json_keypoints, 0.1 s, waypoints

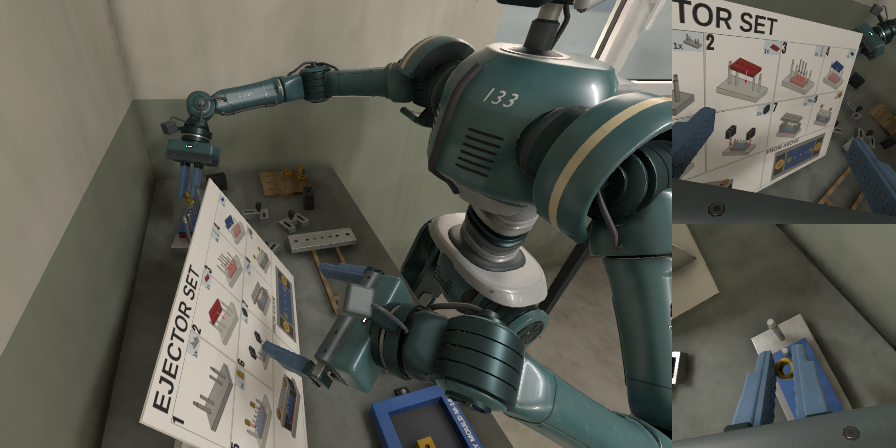R 596 -309 982, 25 53 -81, 90 -44 0, 15. L 429 189 1093, 52 -75 -40, -71 -64 28, 110. Base. Camera 498 461 1424, -28 -76 -58, -95 30 7
{"right": {"points": [566.0, -372.2, 1079.2, 580.7, -301.4, 981.8, 612.2, -316.7, 981.8]}, "left": {"points": [366.1, 279.6, 1141.6, 382.7, 147.6, 1111.5, 475.3, 231.4, 1075.4]}, "base": [0.0, 0.0, 0.000]}

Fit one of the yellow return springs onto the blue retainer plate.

{"right": {"points": [567.6, -367.4, 1078.7, 588.8, -299.8, 981.3, 607.2, -308.7, 981.3]}, "base": [-0.1, 0.1, 0.000]}
